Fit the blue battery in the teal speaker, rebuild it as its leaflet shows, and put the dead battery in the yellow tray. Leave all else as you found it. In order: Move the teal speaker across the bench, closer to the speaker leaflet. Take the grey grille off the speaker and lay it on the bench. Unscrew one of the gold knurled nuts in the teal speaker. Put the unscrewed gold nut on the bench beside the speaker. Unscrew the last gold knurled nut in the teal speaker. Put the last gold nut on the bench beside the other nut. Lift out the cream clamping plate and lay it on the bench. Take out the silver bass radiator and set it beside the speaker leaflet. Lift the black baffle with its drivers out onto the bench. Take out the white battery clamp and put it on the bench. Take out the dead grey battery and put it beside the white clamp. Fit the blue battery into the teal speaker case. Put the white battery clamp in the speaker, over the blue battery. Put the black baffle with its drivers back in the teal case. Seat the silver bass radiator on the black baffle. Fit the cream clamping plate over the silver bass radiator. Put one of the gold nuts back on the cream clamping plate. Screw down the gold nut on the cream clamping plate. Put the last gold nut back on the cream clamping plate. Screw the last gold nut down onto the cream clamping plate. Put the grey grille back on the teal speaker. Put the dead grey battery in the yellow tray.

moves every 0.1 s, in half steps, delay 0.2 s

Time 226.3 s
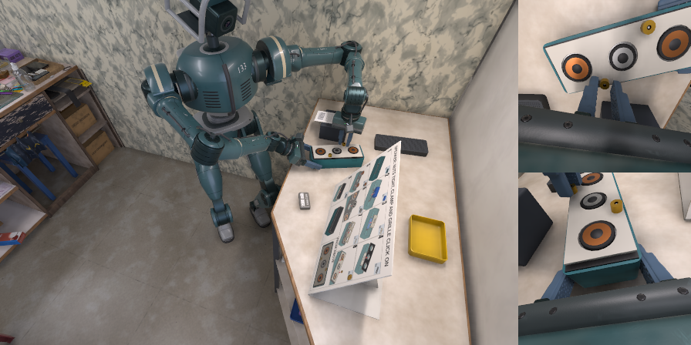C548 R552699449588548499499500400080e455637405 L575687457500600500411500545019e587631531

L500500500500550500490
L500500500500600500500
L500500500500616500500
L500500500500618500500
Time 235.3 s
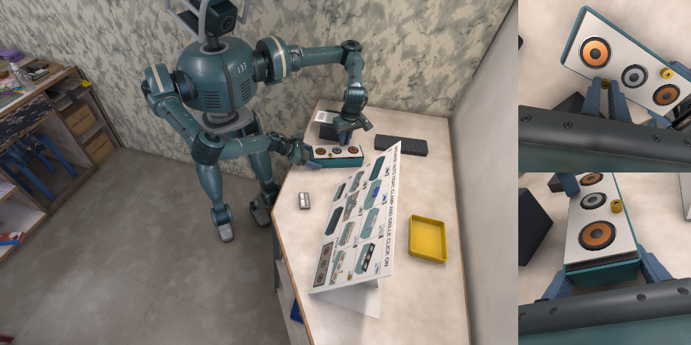C548 R552699450588548499499500400080e455637405 L575687457500600500401500489012e587631531

hold
hold
L500500500500450500510
L500500500499400499507
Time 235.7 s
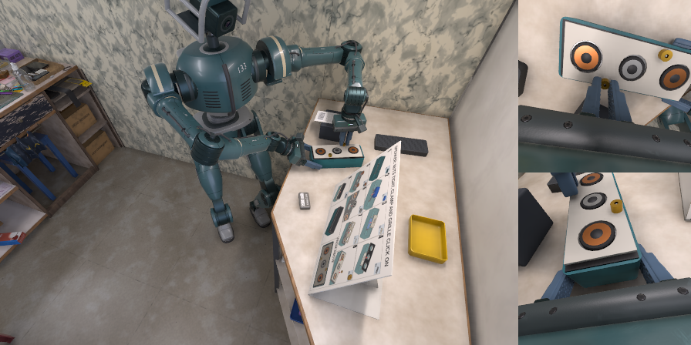C548 R552699449588548499499500400080e455637405 L575687457500600500400500500012e587631531

L500500500500384500500
L500500500500384500500
L500500500500382500500
L499500499500380500500
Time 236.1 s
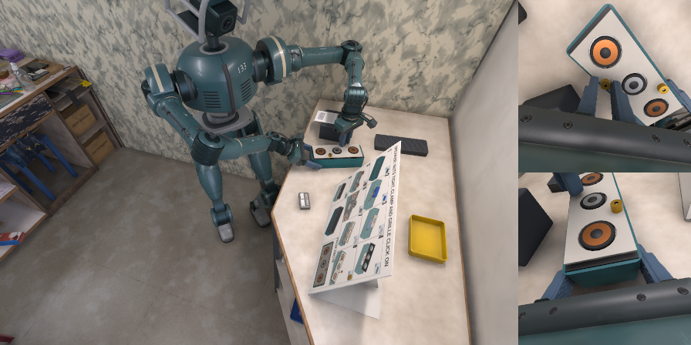C548 R552699449588548499499500400080e455637405 L576687457500600500431500428019e587631531

L500500500500382500500
L500500500500382500500
L500500500500382500500e501494499
L500500500500382500500
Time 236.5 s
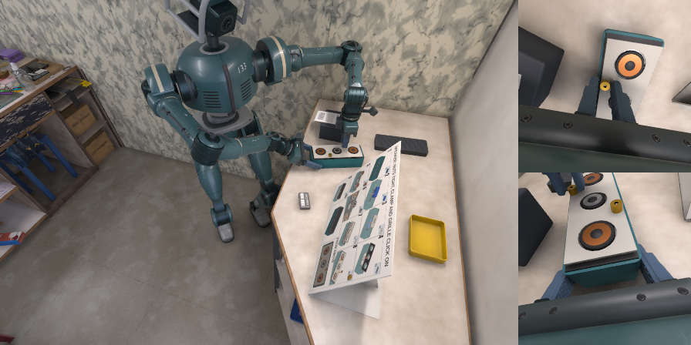C548 R552699449588548499499500400080e455637405 L575687457500600500524500403019e586631531

L500500500500382500500
L499500501500382500500
L500500500500382500500
L500500500500382500500
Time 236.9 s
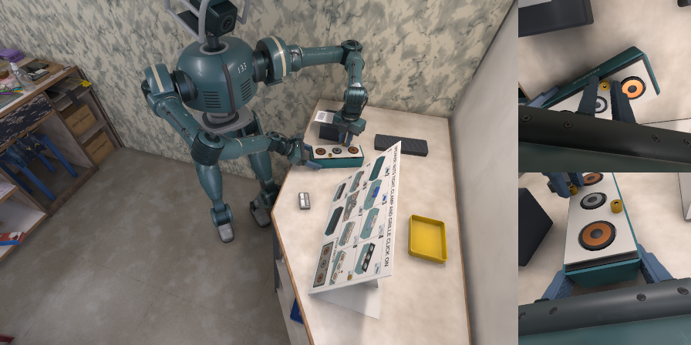C548 R552699449588548499499500400080e455637405 L575687457501600500586500448019e587630531

L500500500500382500500
L500500500499382501500
L500500500499382501500
L500500500500382500500
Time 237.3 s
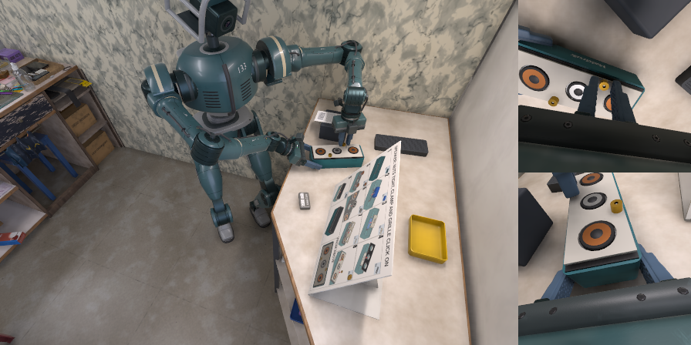C548 R552699449588548499499500400080e455637405 L575688456500600500594500535019e587631531

L500500500500382500500
L500500500500382500500
L500500500500382500500
L500500500500382500500
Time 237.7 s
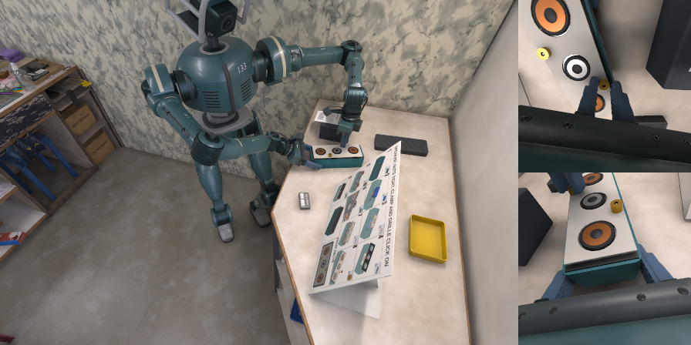C548 R552699449588548499499500400080e455637405 L575688457501600500532500595019e587631531

L500500500499382501500
L500500500499382501500
L500500500500382500500
L500500500500390500500
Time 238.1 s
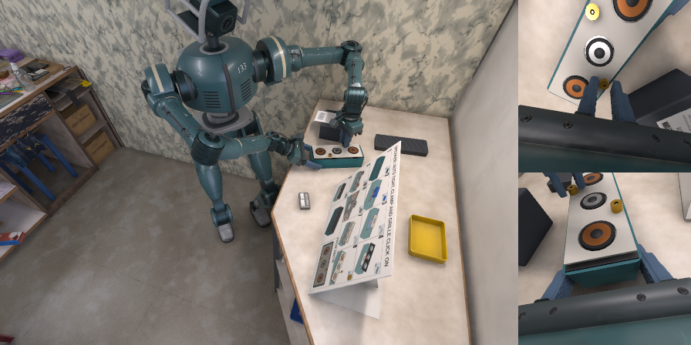C548 R552699449588548499499500400080e455637405 L576688457500600500437500577019e586631531

L500500500500432500500
L500500500500476500500
hold
hold
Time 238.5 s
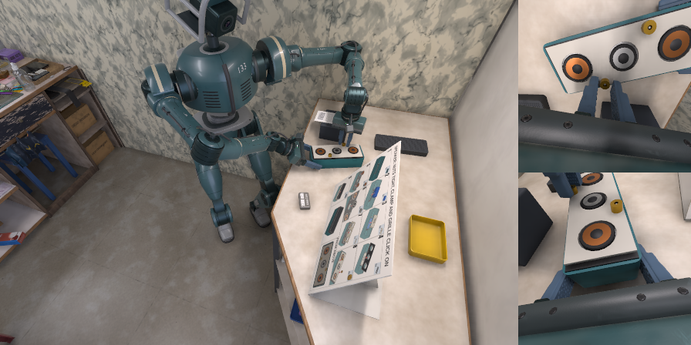C548 R552699449588548499499500400080e455637405 L576688457500600500411500545019e586631531

L500500500500550500490
L500500500500600500500
L500500500500618500500
L500500500500618500500
